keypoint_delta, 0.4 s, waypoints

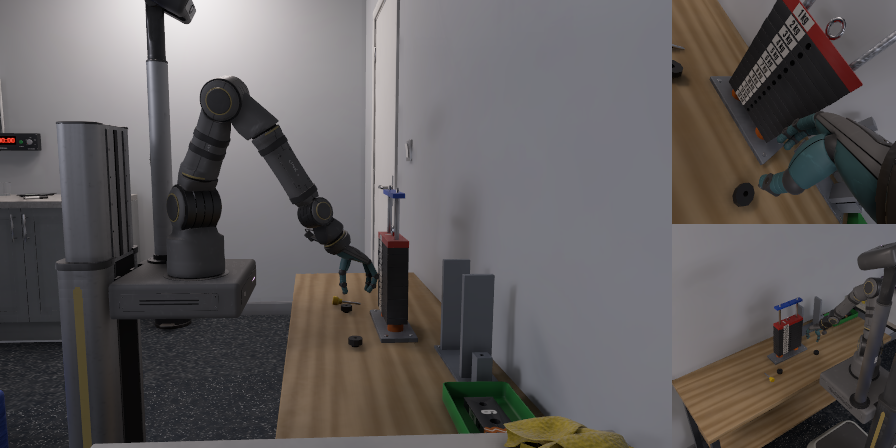R 50 306 1197, 1 100 1, 94 -1 34, 45, tips 13 10 105, 20 68 106, 6 69 105. Base. Camera 438, 0 13 99, 100 0 0

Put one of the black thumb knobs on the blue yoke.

R497581469503498494493500496t500499500m500500500 B500500500
